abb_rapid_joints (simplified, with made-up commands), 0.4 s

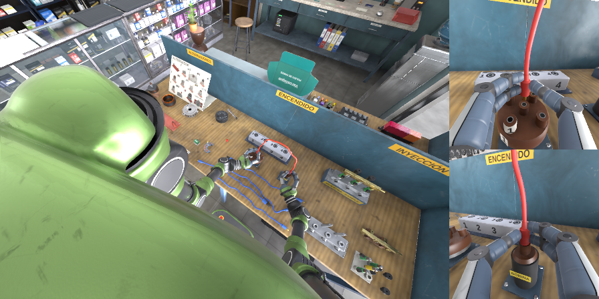R joints 2 3 49 106 -66 -43, 570 -85 112, 94 35 -1, 35 -94 8, 8, tips 0 -12 144, 12 12 147, -12 13 146. L joints 8 -3 60 106 -61 -35, 569 151 119, 98 -17 -6, -17 -98 -3, 7, tips 0 15 144, 12 -8 146, -12 -10 147. Torso joints 839. Base. Camera 83 40 977, 38 29 -88, 61 -79 0
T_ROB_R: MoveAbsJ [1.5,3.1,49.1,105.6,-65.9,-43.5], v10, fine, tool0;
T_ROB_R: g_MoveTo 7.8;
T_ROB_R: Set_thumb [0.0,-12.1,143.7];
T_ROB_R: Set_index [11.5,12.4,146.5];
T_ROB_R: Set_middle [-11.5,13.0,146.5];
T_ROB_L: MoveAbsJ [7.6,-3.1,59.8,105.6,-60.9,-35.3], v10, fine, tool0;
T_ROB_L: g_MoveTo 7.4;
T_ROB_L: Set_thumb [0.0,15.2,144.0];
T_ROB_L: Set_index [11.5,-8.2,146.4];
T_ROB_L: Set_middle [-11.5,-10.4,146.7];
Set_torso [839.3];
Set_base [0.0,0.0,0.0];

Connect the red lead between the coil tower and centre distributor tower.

T_ROB_R: MoveAbsJ [1.5,3.2,49.0,105.3,-65.8,-42.6], v10, fine, tool0;
T_ROB_R: g_MoveTo 0.0;
T_ROB_R: Set_thumb [0.0,7.5,134.0];
T_ROB_R: Set_index [11.5,-5.5,138.5];
T_ROB_R: Set_middle [-11.5,-5.8,137.7];
T_ROB_L: MoveAbsJ [7.7,-1.7,56.1,107.2,-61.9,-38.5], v40, fine, tool0;
T_ROB_L: g_MoveTo 0.0;
T_ROB_L: Set_thumb [0.0,-5.5,134.2];
T_ROB_L: Set_index [11.5,8.8,137.4];
T_ROB_L: Set_middle [-11.5,7.8,138.5];
Set_base [0.1,0.1,0.0];
